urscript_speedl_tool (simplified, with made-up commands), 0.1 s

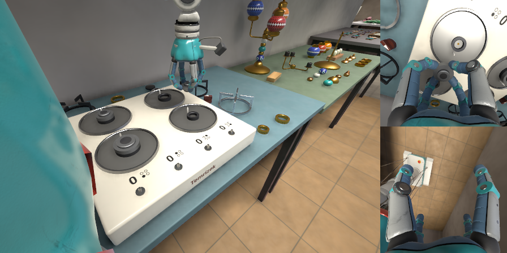R 409 -4 -231, 0 100 1, 16 1 -99, 126, tips 0 -73 123, 72 0 123, 0 72 123, -72 0 123. L -8 199 457, 0 100 0, 40 0 -91, 29, tips 0 21 122, 22 0 121, 0 -21 122, -21 0 121. Base. Head 51 38. Camera 343, 0 61 79, 100 0 0

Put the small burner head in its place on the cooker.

right: speedl(in_tool([0.000, 0.000, 0.000, 0.00, 0.00, 0.00]), a=5)
right: rq_move(0)
right: set_thumb([0.000, 0.000, 0.000])
right: set_index([0.000, 0.000, 0.000])
right: set_middle([0.000, 0.000, 0.000])
right: set_ring([0.000, 0.000, 0.000])
left: speedl(in_tool([0.000, 0.000, 0.000, 0.00, 0.00, 0.00]), a=5)
left: rq_move(226)
left: set_thumb([0.000, 0.000, 0.000])
left: set_index([0.000, 0.000, 0.000])
left: set_middle([0.000, 0.000, 0.000])
left: set_ring([0.000, 0.000, 0.000])
set_base([0.000, 0.000, 0.00])
set_head([0.00, 0.00])
